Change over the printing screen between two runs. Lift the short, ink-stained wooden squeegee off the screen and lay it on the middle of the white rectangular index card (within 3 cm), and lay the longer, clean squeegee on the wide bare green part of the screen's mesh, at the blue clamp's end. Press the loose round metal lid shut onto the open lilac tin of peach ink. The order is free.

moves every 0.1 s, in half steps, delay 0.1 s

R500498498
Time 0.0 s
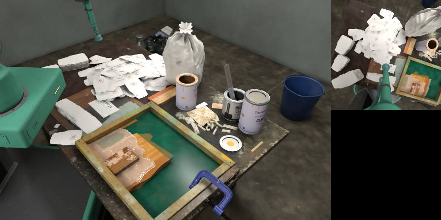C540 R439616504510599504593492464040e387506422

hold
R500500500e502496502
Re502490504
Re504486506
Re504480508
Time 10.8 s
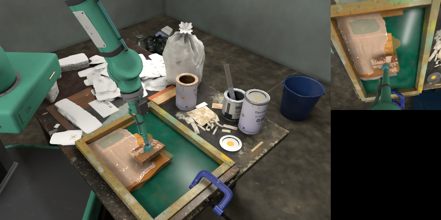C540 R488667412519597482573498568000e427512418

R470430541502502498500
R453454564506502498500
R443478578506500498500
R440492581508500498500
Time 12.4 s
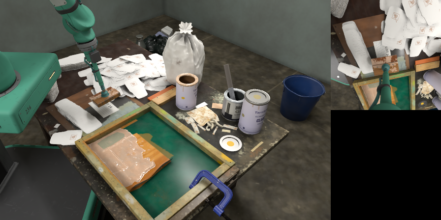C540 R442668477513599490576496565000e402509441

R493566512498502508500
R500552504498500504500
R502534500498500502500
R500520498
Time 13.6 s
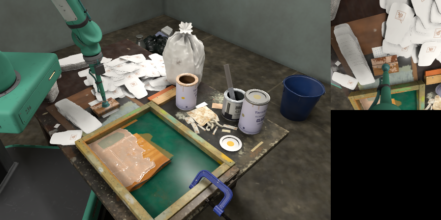C540 R442679478509599489577500564000e408519449

hold
hold
hold
hold
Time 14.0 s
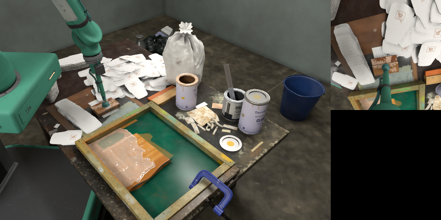C540 R442679478510599489577500564040e408519449

hold
hold
hold
R500490500504500500500
R504472500512500501500
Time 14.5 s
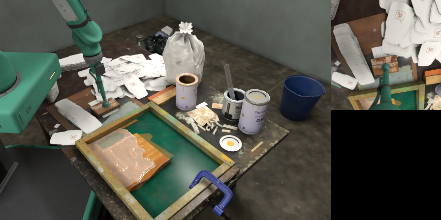C540 R442679478510599489577499564040e407518448

R508456500518500503500
R510446502520498503500
R510442504522498503500
R524444507522500503500
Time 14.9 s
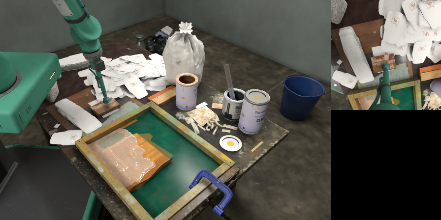C540 R443669478509600503576492564040e405508439

R546452512520500501500
R559456519520498499500
R575466525518498497500
R593480530514498495500
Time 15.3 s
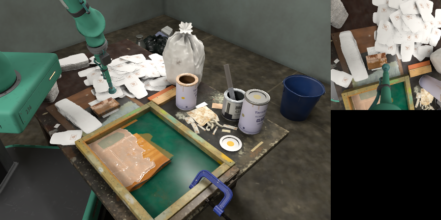C540 R454659482509598519576481562040e406505432

R605492533510498494500
R609496533508500492500
R609500533508500490500
R607504535508500490500
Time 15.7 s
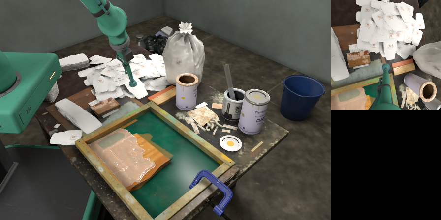C540 R477657488512596526575474561040e417512435

R601514532502502490500
R591528528496502490500
R575544523492502492500
R557556519488502491500
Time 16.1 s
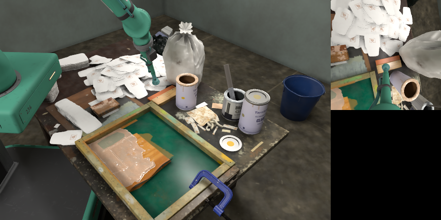C540 R498662495517595526573470561040e430521442

R539560514484502493500
R522550507486502493500
R512532503490502496500
R504512500
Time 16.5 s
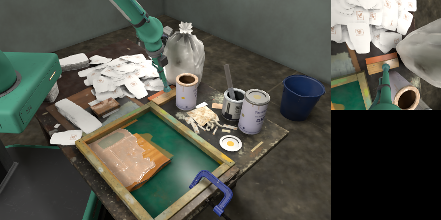C540 R506674497521597516573474563040e437529450

hold
R500496498500500498500
hold
R498498498
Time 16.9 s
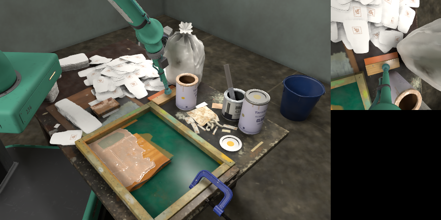C540 R506675497522597514573474563040e436530450

R498500498500500500460
R498504498
R500508498
R500510498
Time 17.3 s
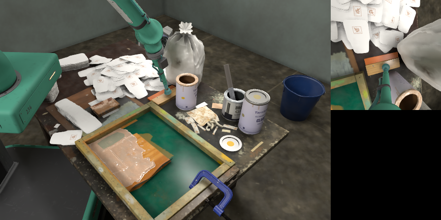C540 R506676497522597514573474563000e437530450

R500508498
R498506498
R498508498
R498508498
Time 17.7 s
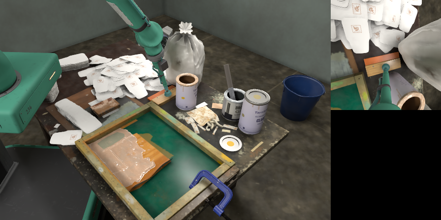C540 R506678497522597514573474563000e437532451

R498508498
R498510498
R498510498
R498510498
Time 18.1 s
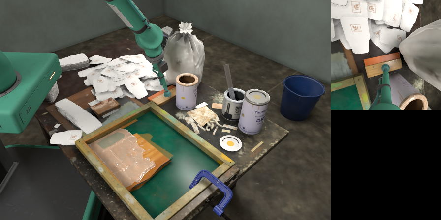C540 R506680497522597514573474563000e438533451

R500496498
R500494500
hold
hold
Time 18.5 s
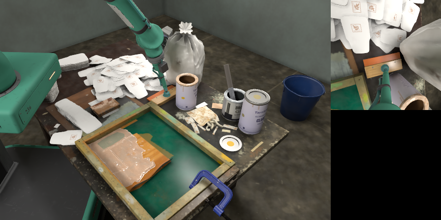C540 R506680497521597514573475563000e438533451

R502498500
hold
R500488498
R498466498
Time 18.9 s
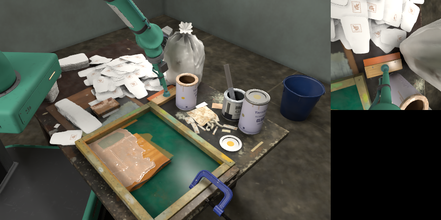C540 R506679497521597514573475563000e438532451

R494444494
R487426487504500500500
R479422479506500502500
R465440466510498502500
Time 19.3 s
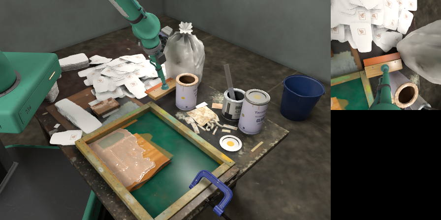C540 R503665494522596516573473563000e432521446

R454462456512498503500
R454472446512498503500
R469478433512498501500
R479486421510498500500
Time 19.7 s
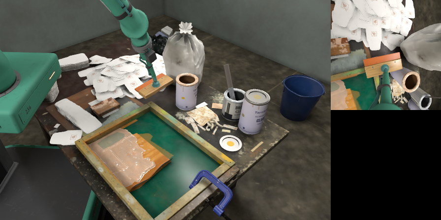C540 R494658482520595525573468561000e423513434

R494492408508500498500
R509494396504500494500
R519498393502500494500
R527502393500502494500
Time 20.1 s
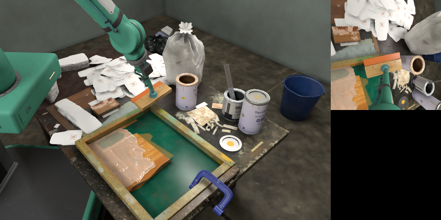C540 R494657461523593530572464560000e416513422

R531504393498502494500
R531504391496500494500
R531502393496500494500
R531502393494502496500
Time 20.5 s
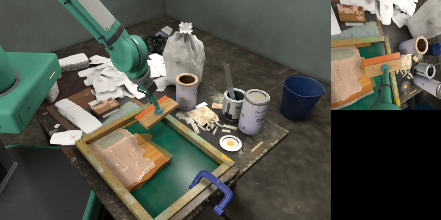C540 R500658437526592529570462560000e418514413

R529502393492502498500
R529504393490502500500
R531504393490502500500
R531506393490502502500
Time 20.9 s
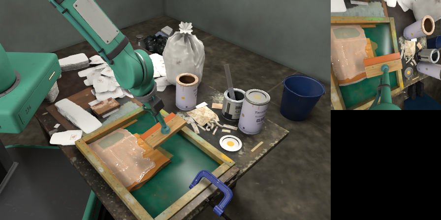C540 R506659414527594523571465561000e423515406

R531514395488502503500
R529526397488502505500
R524548417492500508500
R519568441494500510500
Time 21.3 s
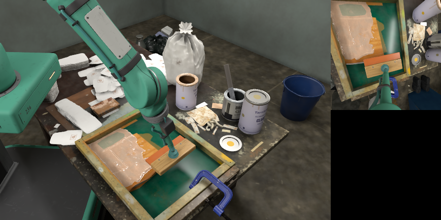C540 R511665392522596516573473563000e433520397

R511570466496500508500
R505558484
R502540494
R502524498
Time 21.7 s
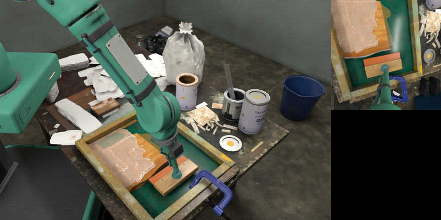C540 R513678387518597514574478564000e440529394

R502510500500500500500
hold
hold
R498504502500500498530
